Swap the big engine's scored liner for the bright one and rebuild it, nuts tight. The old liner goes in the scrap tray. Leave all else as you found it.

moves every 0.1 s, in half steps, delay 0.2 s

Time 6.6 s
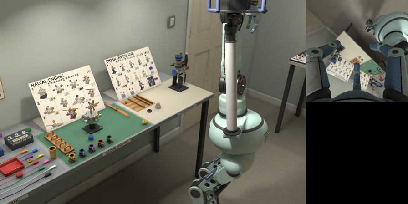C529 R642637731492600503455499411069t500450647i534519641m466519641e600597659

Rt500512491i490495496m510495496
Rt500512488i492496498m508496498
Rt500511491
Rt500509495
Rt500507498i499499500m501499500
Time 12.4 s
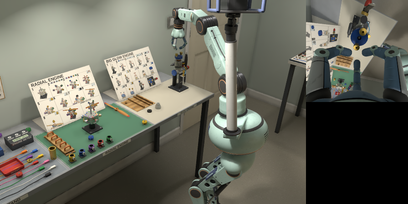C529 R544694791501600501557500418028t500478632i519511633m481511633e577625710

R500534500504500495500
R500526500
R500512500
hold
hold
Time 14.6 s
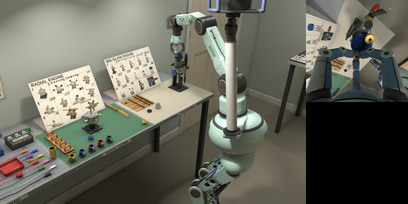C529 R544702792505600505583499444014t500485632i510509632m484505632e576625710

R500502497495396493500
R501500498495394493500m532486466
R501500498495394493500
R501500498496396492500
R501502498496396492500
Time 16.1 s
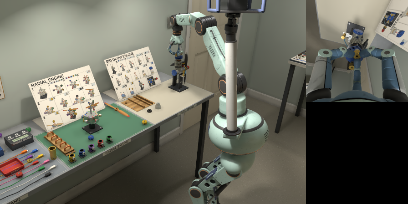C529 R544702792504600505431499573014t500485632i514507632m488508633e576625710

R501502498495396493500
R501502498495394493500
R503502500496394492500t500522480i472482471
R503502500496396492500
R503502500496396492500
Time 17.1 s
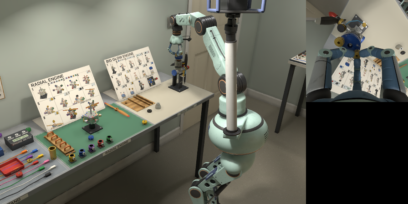C529 R544702791505600505459506409014t500485632i514507632m488508632e576625710

R503502503498418496500
R503502503500462497500
hold
hold
R503502503501504498500t500518485i476486478m524488476
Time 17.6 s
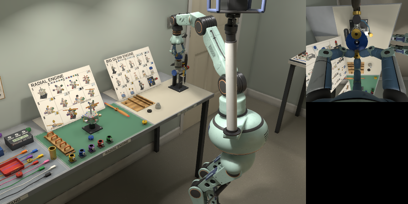C529 R544702791504600505524504403014t500485632i514507632m488508632e576625710

R503502503501508498500t500507495i490494494m510495493
R503502503502520501500t500499500i501500500m499500500
R503504503503536503500t500497500i503502500m498501500
R502504501503566503500t500495500i505503500m496502500
R500502500503592505500t500493500i506505500m494503500
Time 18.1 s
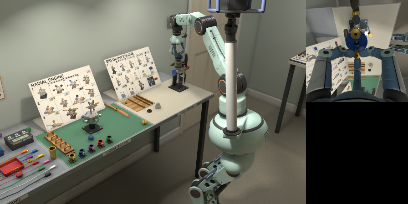C529 R544702791505600505514505401015t500484632i514507633m487509632e576625709

R499500502505602507500i503503500m493502500
R500500500505604507500t500498500m496501500
R500500500505604507500m499500500
R500500500505604507500
R500500500505602507500
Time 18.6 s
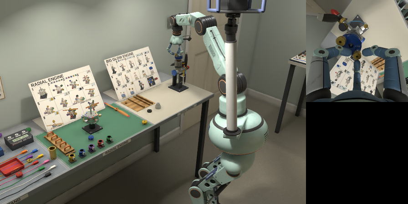C529 R544703791505600505434507425029t500477632i519511633m480511632e576625710

R500500500505604507500
R500500500505604507500
R500500500505604507500
R500500500505602507500
R500500500505602507500
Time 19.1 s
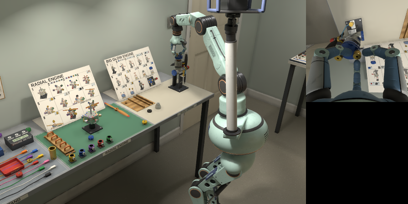C529 R544702791505600506401504513029t500478632i519511633m481511632e576625709

R500500500505604507500
R500500500504604508500
R500502500504602508500
R502500501505604507500
R500500500503604505500
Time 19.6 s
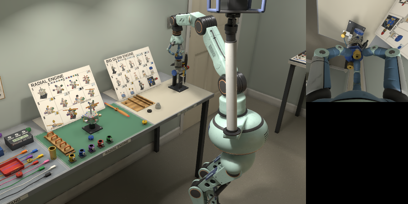C529 R544702791505600506454497589029t500478632i519511633m481511632e576625709

R500500500505602507500
R500500500505604507500
R500500500505604507500
R500500500505604507500
R500500500505604507500
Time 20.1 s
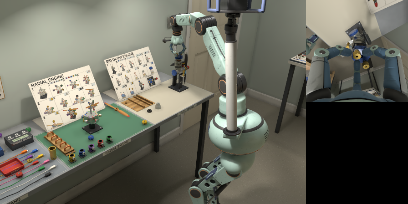C529 R544702791505600505548493588029t500478632i519511633m481511632e576625710

R500500500505602507500
R500500500505602507500
R500500500505604507500
R500500500505596507500
R500500500503562503500
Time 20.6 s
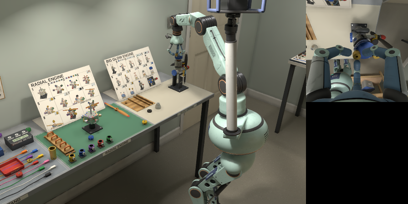C529 R544703792505600505599495510029t500478632i519511633m481511632e576625710

hold
hold
hold
R500500500500498500500t500505500i496498500m504498500
R500500500500496500500
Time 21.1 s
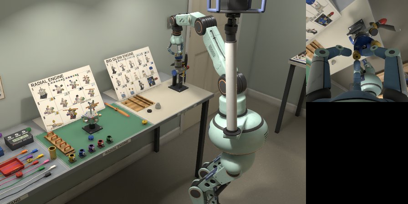C529 R544703792505600505596496473029t500478632i519511633m481511632e576625710

R500500500500492500500i496498500m504498500
R500500500500490500500t500503500i496497500m504497500
R500500500498484499500t500503500i496497500m504497500
R500500500498474499500t500504500i496497500m504497500
R500500500497452497500t500504497i493496495m506497495
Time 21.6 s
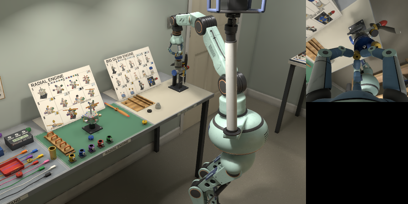C529 R544702791505600505598496481017t500483633i514508633m486508633e576625710

R500500500497432497500t500513490i481489483m519490484
R500502500497414495500t500521481i473484469m527485470
R500500500495400493500t500522481i472483468m529484468
R501500498495394493500
R501498498495396493500i473482469
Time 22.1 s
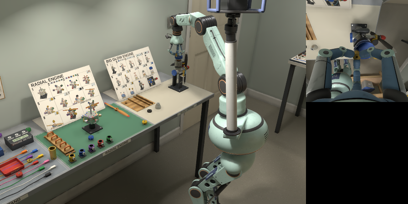C529 R544703792505600505588493547014t500485631i512508632m486507632e576625710

R503498500495392493500m530484467
R503500500495394493500
R503500500496394492500
R503500500496396492500
R503500500495394493500
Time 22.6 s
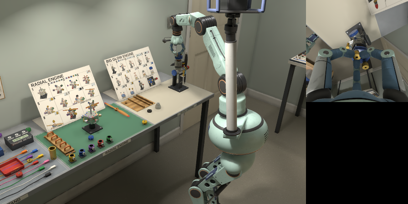C529 R543703791505600505509494599014t500485632i512509631m486507633e576625710

R504500501495394493500
R504500501496394492500i474482471m530485466
R504500501496396492500
R503500503496394492500
R503500503496392492500
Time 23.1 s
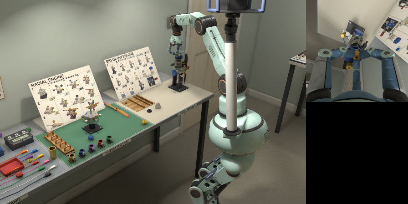C529 R544703791504600505421500562014t500485632i512508631m486507633e576625710

R503500503496392492500
R503500503496392492500
R503500503496394492500
R502500504496394492500
R500500503496394492500t500522480i474481472m531486465
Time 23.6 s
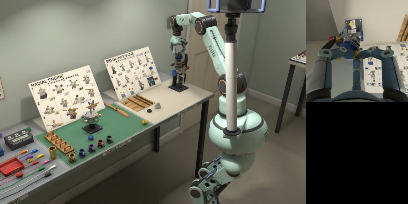C529 R544703791504600505406506467014t500485632i512508631m486507632e576625709

R500500503496394492500
R500500503496394492500
R500500503496392492500
R502500501498396493500
R502500501497400495500
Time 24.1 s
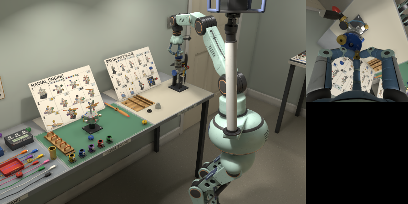C529 R544702791505600505477506403014t500485632i512508632m486507632e576626710

R502500501498438496500
R500500500500478497500
hold
hold
R502500501502502501500t500512491i484489487m518491485
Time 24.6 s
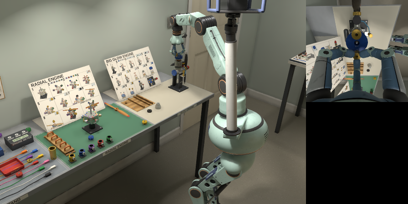C529 R544702791505600505524503403014t500485632i513508632m487507632e576625710

R502500501502506501500t500499500i499500500m501500500
R502500501502518501500t500498500i501501500m498501500
R500502500502536501500t500496500i504502500m497502500
R500502500503564503500t500494500i506503500m495503500
R500502500503590505500i506503500m495503500
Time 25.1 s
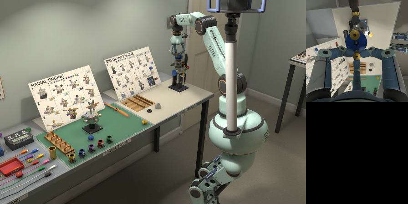C529 R544702791505600505510505401019t500482632i514509632m485509633e576625710

R500500500505600507500t500497500i504502500m497502500
R500500500505604507500i501500500
R500500500505602507500
R499500502505604507500
R499500502505604507500t500501500
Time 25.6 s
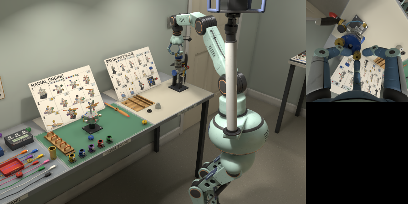C529 R544703791505600505428507431029t500477632i519511632m481511633e576625709

R500500500503604505500
R500500500503602505500
R500500500505602507500
R500500500505602507500
R500500500505604507500
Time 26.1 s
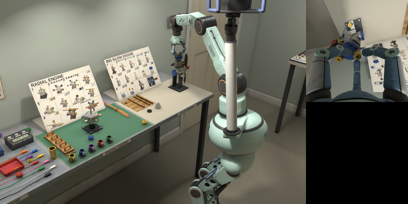C529 R544703792505600505402504521028t500478632i519511632m481511633e576625710

R500500500505604507500
R500500500505604507500
R500500500505604507500
R500500500505602507500
R500500500505602507500
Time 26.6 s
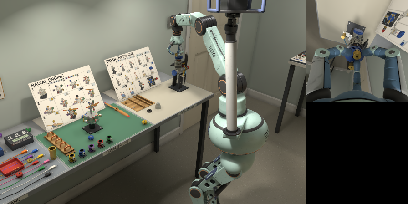C529 R544703792505600505463497593028t500478632i519511632m481511633e576625710

R500500500505602507500
R500500500505604507500
R500500500505604507500
R500500500505604507500
R500500500505602507500
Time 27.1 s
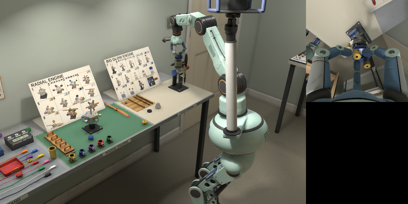C529 R544703792505600505556493583028t500478632i519511632m481511633e576625710

R500500500505604507500
R500500500505602507500
R500500500505604507500
R500500500505596507500
R500500500502562504500
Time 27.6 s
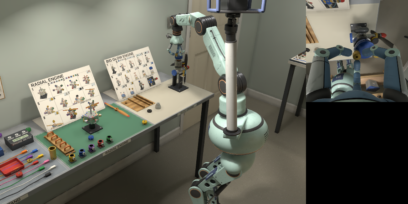C529 R544703792505600505600495501028t500478632i519511632m481511633e576625710

R501500498502522501500
hold
hold
R500500500500498500500t500505500i496498500m504497500
R499500502498496499500
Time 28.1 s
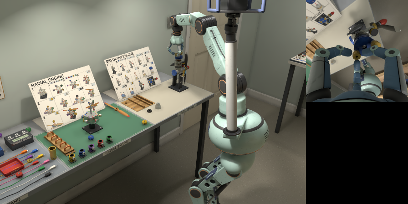C529 R544702791505600506597497474028t500478632i519511632m481511633e576625709

R500500500498492499500i496498500m504498500
R500502500500490500500t500504500i496497500m505498500
R500500500500484500500t500499500i496497500m504498500
R500500500498472499500t500498500i500499500m504497500
R500500500498452496500t500509494i488493491m512493491
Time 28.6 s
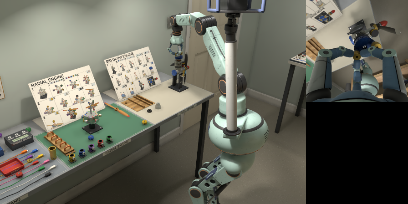C529 R544703791505600505598496482017t500483633i514508633m486508633e576625710

R500500500497434495500t500519487i477487478m523488478
R499500502497416495500t500524480i471483466m529485466
R500500500495400493500t500523481i472482468
R500498500495396493500
R500498500495394493500
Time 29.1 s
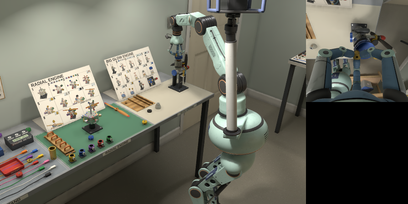C529 R544703791505600506588493547014t500485631i512509632m487507632e576625710

R500498500495394493500
R502500501495394493500
R503500500495396493500
R503500500496394492500
R503500500496396492500
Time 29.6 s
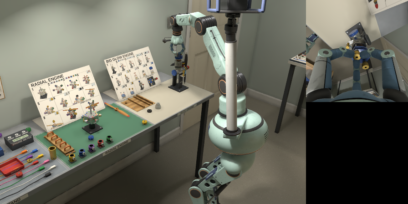C529 R544703791504600505507495600014t500485631i511509632m486507633e576625710

R503500500496394492500
R503500500496394492500i474481470m530485465
R503500500496392492500
R502500501496394492500
R502500501496394492500
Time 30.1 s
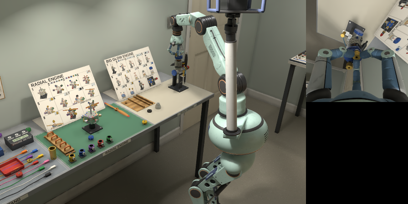C529 R544703791504600505421500561014t500485632i511509631m486506633e576625709

R502500501496396492500
R503500503496396492500
R503500503496394492500
R502500501496394492500
R502500501496394492500t500523479i474481471m530486465
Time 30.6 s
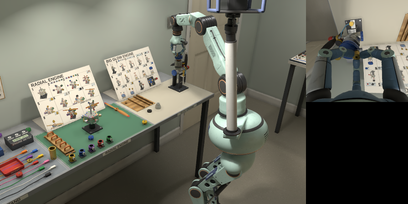C529 R544703791504600505406505467014t500485632i512509631m486506633e576625710

R502500501496394492500
R502500501498392493500
R502500501498394493500
R502500501498394493500
R502500501498400493500i474481471m530486467
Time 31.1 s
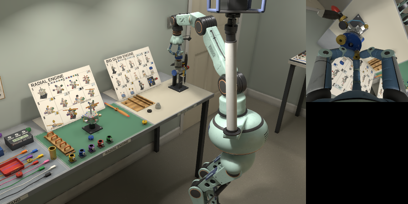C529 R544703791504600504476505403014t500484632i512509631m486506632e576625710

R502500501500438494500
R500500503501476496500
R500500503501496498500
hold
hold
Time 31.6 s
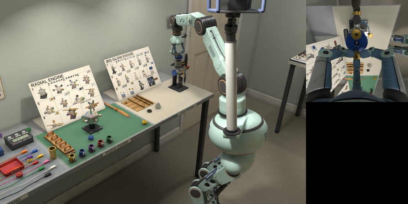C529 R544702791505600505525503403014t500485632i512509632m487507632e576626710

R502500501502504501500t500518485i478485479m525488477
R502500501502508501500t500507496i491494495m510495494
R502500501503520500500t500499500i500501500m499500500
R502500501504536501500t500497500i502502500m498501500
R502500501505566504500t500495500i504503500m496502500
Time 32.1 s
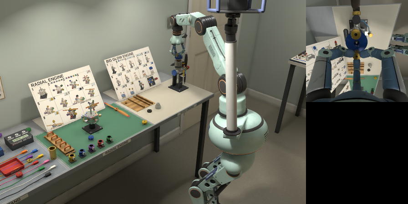C529 R544702791505600505518504402015t500484633i512509632m486507633e576625710

R500500500503590505500t500494500i506503500m495504500
R499502502505602507500t500496500i505501500m495504500
R499502502505602507500t500499500m497502500
R500500500505602507500m499500500
R500500500505604507500m501500500
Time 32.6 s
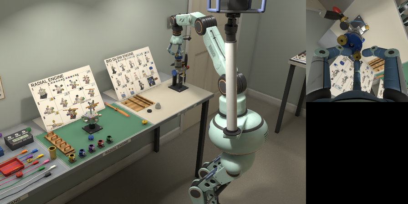C529 R544703792505600506442507419029t500477633i519511632m480511633e576625710

R500500500505604507500m501500500
R500500500505604507500
R500500500505604507500
R500500500505602507500
R500500500505602507500
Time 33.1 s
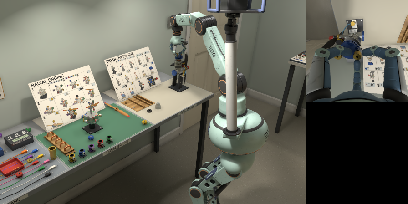C529 R544702792505600506400505502028t500478633i519511632m481511633e576625709

R500500500504604508500
R500500500504604508500
R500500500503602505500
R500500500505604507500
R500500500505602507500
